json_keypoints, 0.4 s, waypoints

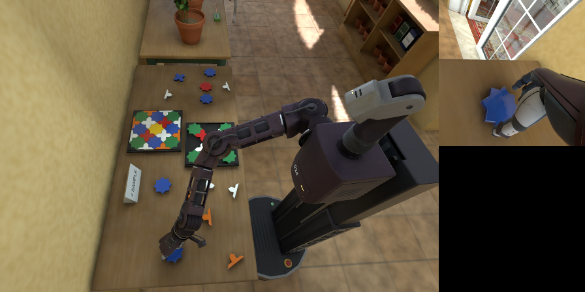R 552 115 32, 0 0 -100, 86 50 0, 48, tips 12 -2 104, 12 81 105, 5 37 62, -8 34 55, -18 33 50. Base. Camera 455 254 979, -12 -52 -85, -99 14 6
{"arm": {"points": [552.3, 115.0, 152.4, 522.7, 97.6, 32.4, 581.8, 132.0, 32.3], "thumb": [12.4, -2.1, 104.4], "index": [12.4, 80.9, 105.3], "middle": [5.5, 36.8, 62.2], "ring": [-8.4, 33.8, 55.3], "little": [-17.7, 33.1, 49.8]}, "base": [0.0, 0.0, 0.000]}

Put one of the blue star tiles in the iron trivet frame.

{"arm": {"points": [552.0, 114.5, 136.9, 526.1, 99.1, 16.9, 578.0, 129.3, 16.9], "thumb": [12.5, 3.8, 104.5], "index": [12.4, 74.9, 105.4], "middle": [5.5, 36.6, 61.7], "little": [-18.1, 33.0, 49.4]}, "base": [0.1, -0.1, 0.000]}
